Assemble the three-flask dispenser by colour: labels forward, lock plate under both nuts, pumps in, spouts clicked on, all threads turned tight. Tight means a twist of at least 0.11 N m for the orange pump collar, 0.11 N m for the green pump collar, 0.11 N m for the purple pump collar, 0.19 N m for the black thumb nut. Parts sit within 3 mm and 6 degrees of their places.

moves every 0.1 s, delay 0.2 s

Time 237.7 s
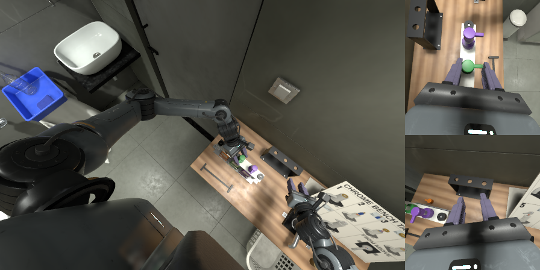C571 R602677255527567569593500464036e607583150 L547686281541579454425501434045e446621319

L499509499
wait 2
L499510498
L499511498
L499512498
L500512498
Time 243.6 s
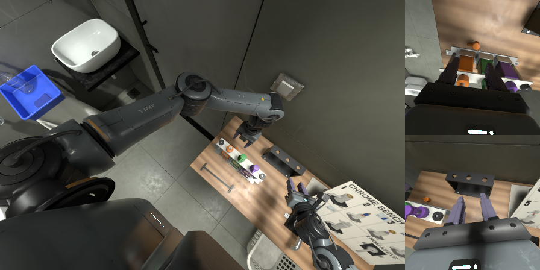C572 R601680251527567569593500464036e605584146 L548693301487598486574501432060e491594308

R500522500e500521500 L501521500e500521500
R500521500e500521500 L500521500e499522500
R500520500e500520499 L500520500e499521501
R500521500e500521499 L500521500e500521501
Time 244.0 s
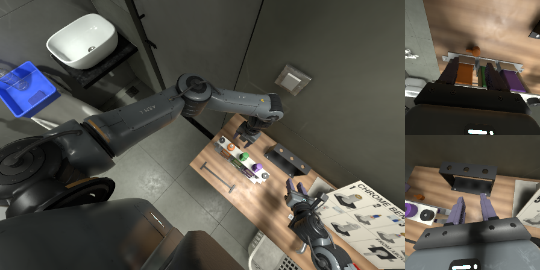C571 R605680252526567569594500465036e610584148 L552693302487598486574501433060e495593308

R500520500e500521498 L500519500e499521501
R500514500e500517496 L500514500e498518503
R500506500 L500507500
hold
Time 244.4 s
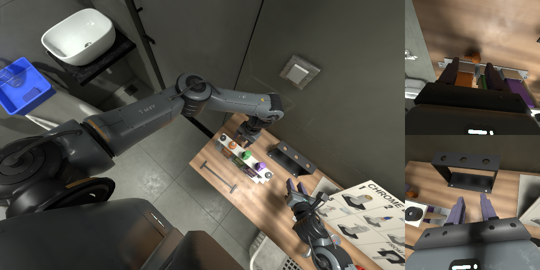C572 R607678258526567569594500465036e613582154 L553690308487598486575501433060e496592313

hold
R500502500
hold
hold
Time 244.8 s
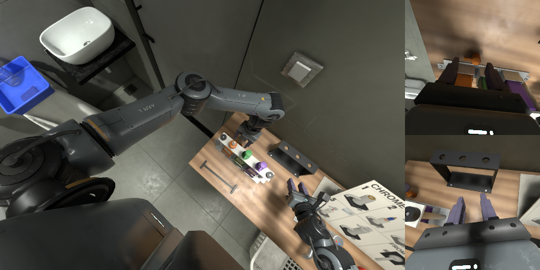C571 R604672254527567569593499464036e609578149 L551685304487598486574501432060e494587311

L499505499498501501500
L498511497496501503500e510500488
L497518496496501503500e513503484
L497521496497501502500e511506484
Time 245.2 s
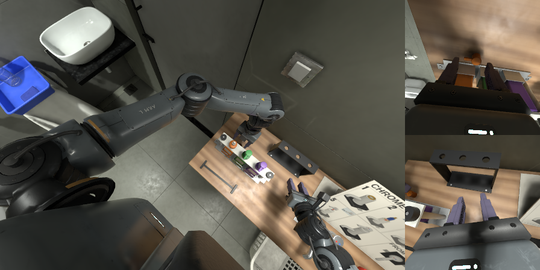C571 R604672254527567569593500464036e609578149 L551686304485598484573500432060e495588310

L497520497
L498514498
L499507499
L500502501
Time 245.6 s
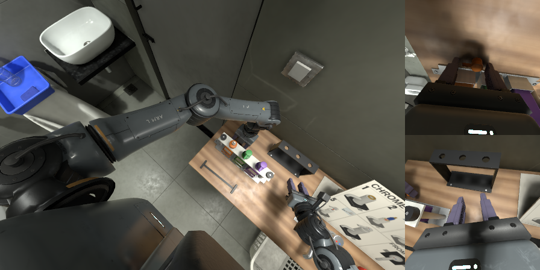C571 R604672254527567569593500464036e609578149 L549694302482597481572500431060e499590303

hold
L500500500500500500473
hold
L500500500
hold
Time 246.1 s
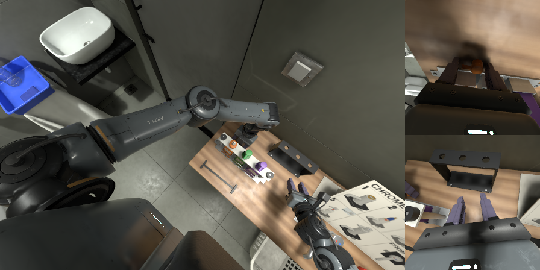C571 R604672254527567569593500464036e609578149 L549695302483597481572500431060e500591302

hold
hold
hold
hold
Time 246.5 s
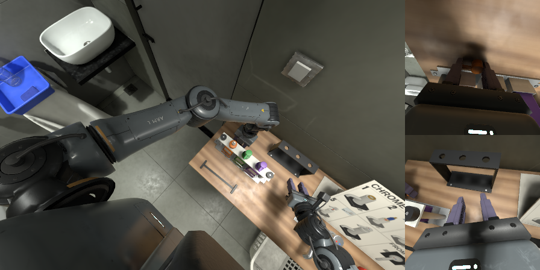C571 R604672254527567569593500464036e609578149 L549695302482597481572500431045e500591302

L500494500
L500485500500499500500
L500471501e493477520
L500460500e494464523
L500452501e495455521
